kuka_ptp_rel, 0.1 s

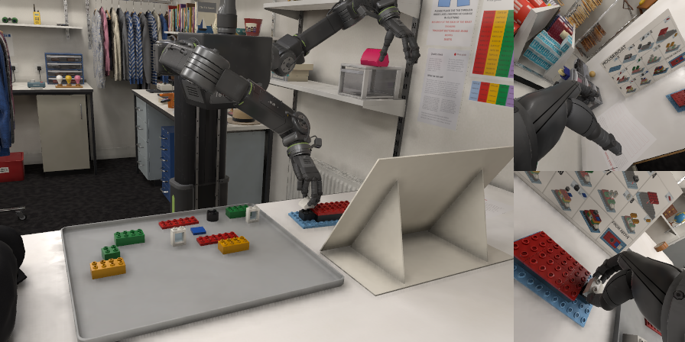R joints 91 15 -121 98 48 -71 115, 530 -28 61, 0 0 -100, 97 -24 0, 26, tips 13 19 104, 20 57 105, 5 58 105, -9 35 47, -18 35 42. L joints -17 124 36 108 103 -64 39, 499 300 424, 0 0 -100, -100 0 0, 81, tips 13 10 103, 18 -89 104, 3 -89 105, -11 -90 102, -24 -88 86. Torso joints 888. Base. Camera 1326 -808 471, -76 58 -29, 59 81 5

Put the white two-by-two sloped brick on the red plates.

R: PTP_REL {A1 -0.29, A2 -0.07, A3 -0.10, A4 -0.05, A5 -0.30, A6 0.01, A7 0.22}
R: GRIP(11.2)
